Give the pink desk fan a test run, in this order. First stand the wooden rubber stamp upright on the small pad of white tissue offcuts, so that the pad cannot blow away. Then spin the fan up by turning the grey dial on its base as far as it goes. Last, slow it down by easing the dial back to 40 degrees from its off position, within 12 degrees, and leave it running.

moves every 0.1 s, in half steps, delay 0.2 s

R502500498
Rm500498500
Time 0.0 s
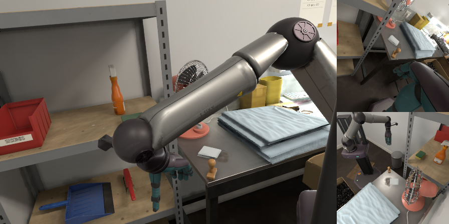C521 R490595362500600500545500589096t515488623i521606624m504606625r487607622l472604602e558512364

Ri498500500m500481499r500489501l500498501
R502498498i496500500m500456485r500458494l502476507
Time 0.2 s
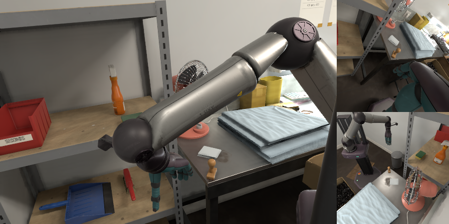C521 R490595363500600500545500589096t515488623i521606624m504606625r487607622l472604602e558512364

Ri495500500m502445462r502437467l506446496
Rm502460457r503450448l507439468
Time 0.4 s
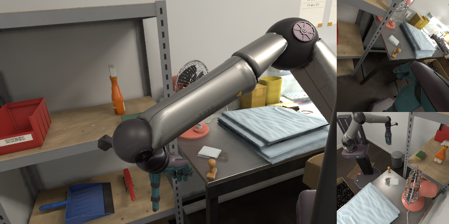C521 R490595363500600500545500589096t515488623i520606624m504593625r487599622l472602603e558512364

Ri498500500m502483470r502478457l505462455
Rl501489465
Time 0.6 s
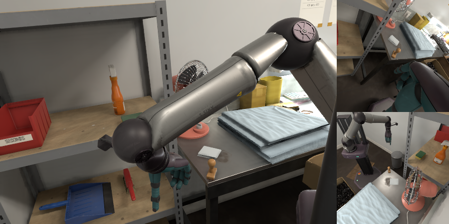C521 R490595362500600500545500589075t515488623i517605624m505552599r488549602l476562605e558512364

Rm500499494l500500486
Rt500501500i500499500m500500495r500501495l500502494
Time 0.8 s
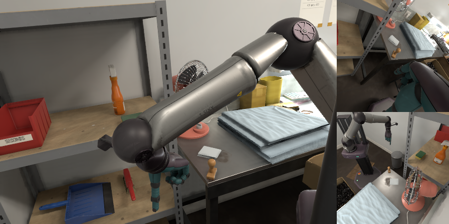C521 R490595362500600500545500589071t515488623i516605624m506544579r490540571l479537566e558512364

R509502506500498502500t500512501i500489501
R520504519503496504500t500514501i500487501
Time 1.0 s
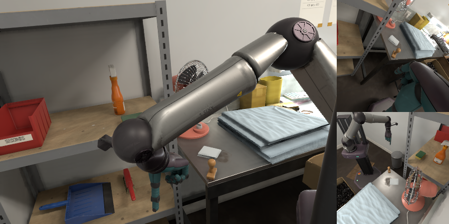C521 R490595362500600500545500589071t515488623i515605624m506543577r490540570l478538563e558512364

R537510544504490509500t500515501i500485501
R556514569507484515500t500513500i500486500
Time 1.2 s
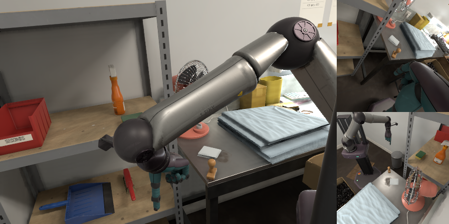C521 R491595364499600500544500590056t515498624i516595625m506544574r490541566l478539560e560511364

R572520590510480519500t500506500i500494500
R581522603510478520500t501518499i501483499m500500498r500500498l501500498
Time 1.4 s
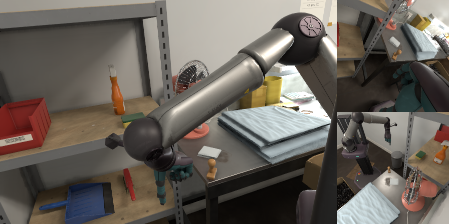C521 R493596367497600501542500591047t515504624i515589625m506544574r490541566l478539560e562510365

R586524608510476522500t500506500i500494500m500500499r500499500l501500500
R588524609510476522500t501517498i501483498m500500498r500500498l500500498
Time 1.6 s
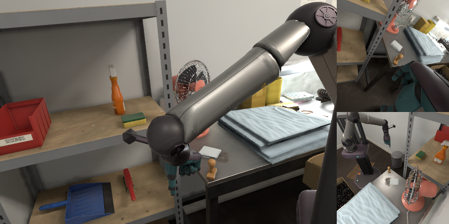C521 R499598375491600504536500593039t515509624i516583625m506544574r490541566l478539560e570506367

R590524609512476522500t499495500i499506500m500500501r500500501l500500501
R588524609512476522500
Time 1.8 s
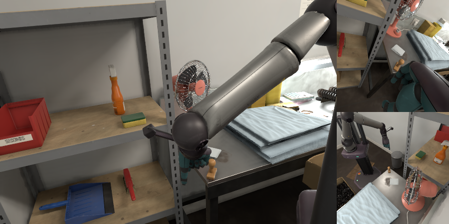C521 R506600385484599506529499596027t516517624i516575625m506544573r490540565l479539559e579502367

R588526607512474522500
R588526607512474522500
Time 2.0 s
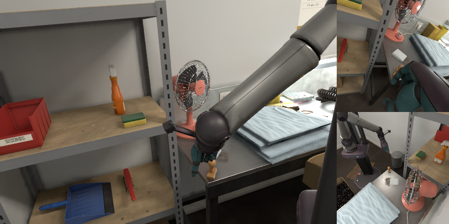C521 R513602394477597508523497597025t515519624i516574625m506544573r490540565l479539559e588499366

R590526607510476522500
R590526609510476522500
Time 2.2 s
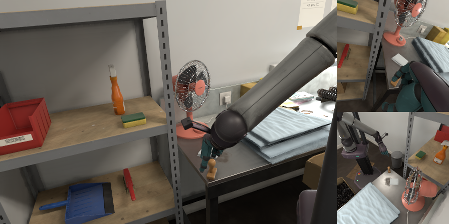C521 R520604404471595509515495599034t515513624i515580625m506544574r490540566l479539560e596497364

R587526605510476522500
R585526602510476520500e605546571
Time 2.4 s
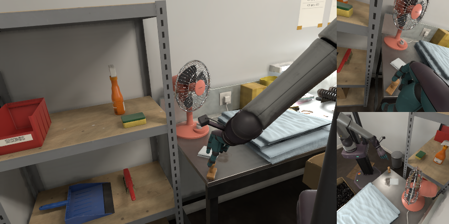C521 R527606413464593510509493599034t515513624i515581625m506544574r490540566l479539560e601496364

R572522586510480519500
R554516567507486515500
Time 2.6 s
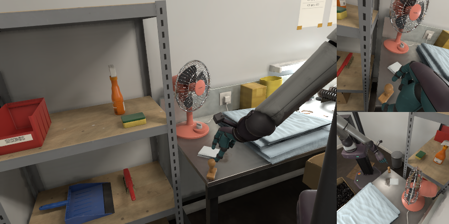C521 R534609422458590510502490600035t515512624i515581625m506544574r490540566l479539560e608497366

R534508540506490511500
R516502519
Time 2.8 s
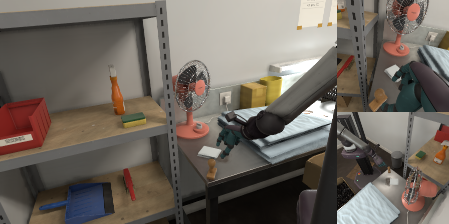C521 R540611430453588509497488599035t515512624i515581625m506544574r490540566l479539560e617501373

hold
R502498502
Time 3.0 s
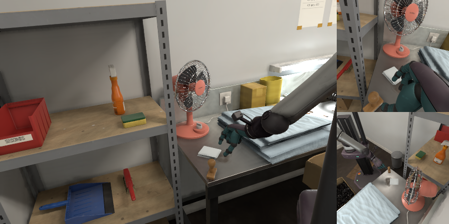C521 R543611433450586509494486599035t515512624i515581625m506544574r490540566l479539560e626506377

hold
hold
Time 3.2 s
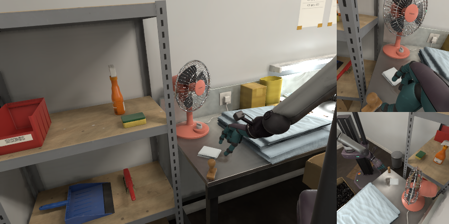C521 R543611434449586509494486599035t515512624i515581625m506544574r490540566l479539560e626506377

hold
hold
R499498496
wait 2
R501498496
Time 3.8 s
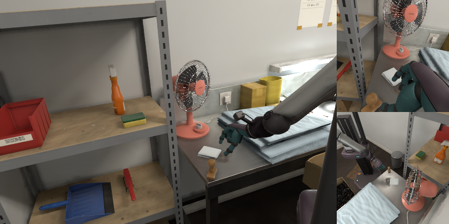C521 R543611434449586509494486599035t515512624i515581625m506544574r490540566l479539560e627506377

hold
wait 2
R493506495
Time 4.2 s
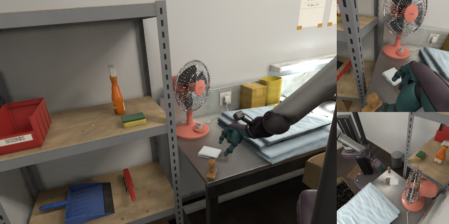C521 R543611433449586509494486599035t515512624i515581625m506544574r490540566l479539560e626506377

R484516493
R469534488
R458548484
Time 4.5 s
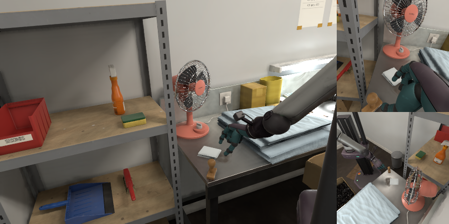C521 R543611433449586509494486599035t515512624i515581625m506544574r490540566l479539560e626506378

R455556486
R457556490500502500500
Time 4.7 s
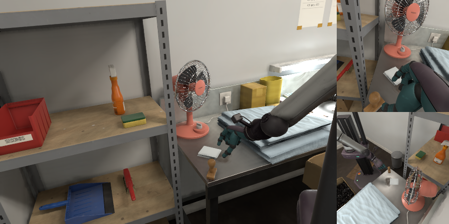C521 R541614433449586509494486599035t515512624i515581625m506544574r490540566l479539560e625508380

R468548494
R477538498
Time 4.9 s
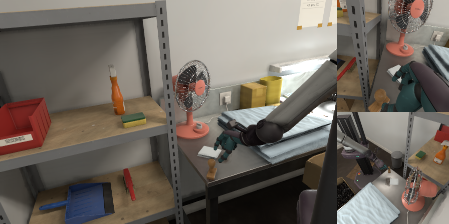C521 R537618432449586509494486599035t515512624i515581625m506544574r490540566l479539560e622512386

R487522498500500500500
hold
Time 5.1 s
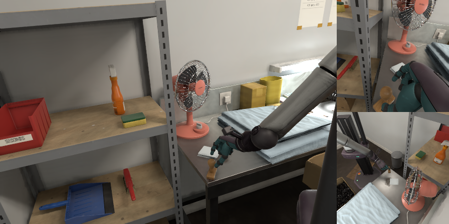C521 R533623431449586509494486599035t515512624i515581625m506544574r490540566l479539560e619516391

R500502498
hold
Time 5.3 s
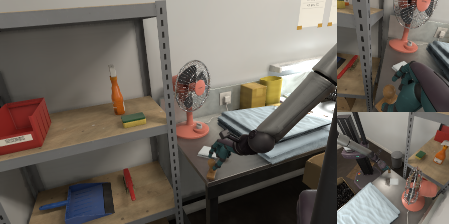C521 R532626432449586509495486599035t515512624i515581625m506544574r490540566l479539560e618519393

hold
hold
Rt500506500i500495500
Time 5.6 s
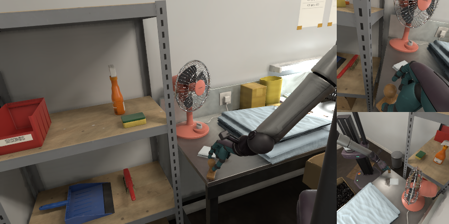C521 R532626432449586509494486599035t515512624i515581625m506544574r490540566l479539560e618519394

hold
Rt500506500i500495500
Rt500504500i500496500
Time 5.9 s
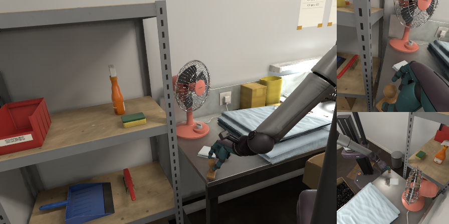C521 R532626432449586509494486599031t515515624i515578625m506544574r490540566l479539560e618519394

Rt500503500i500496500
Rt500503500i500496500
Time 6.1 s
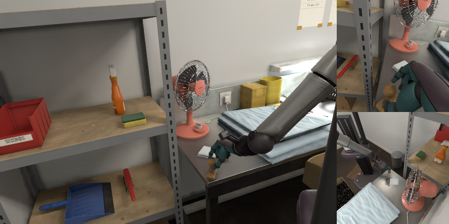C521 R532626432449586509494486599026t515518624i515576625m506544574r490540566l479539560e618519394

Rt500504500i500496500
Rt500504500i500496500
